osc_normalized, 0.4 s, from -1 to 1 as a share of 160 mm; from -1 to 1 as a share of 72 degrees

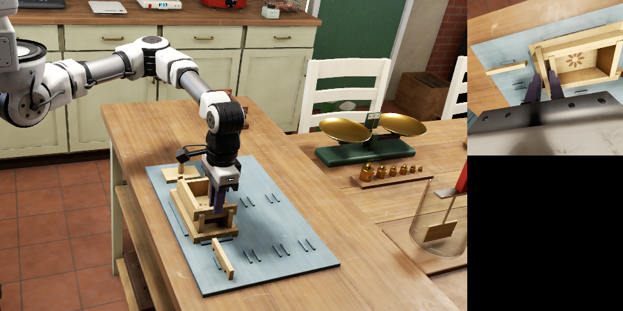R 605 -254 96, 0 -1 -100, 12 99 -1, 17. Base. Camera 139 -1009 748, 48 72 -50, 87 -49 12

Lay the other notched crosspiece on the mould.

[-0.001, -0.004, 0.058, -0.001, 0.000, 0.007, 0.57, 0.000, 0.000, 0.000]
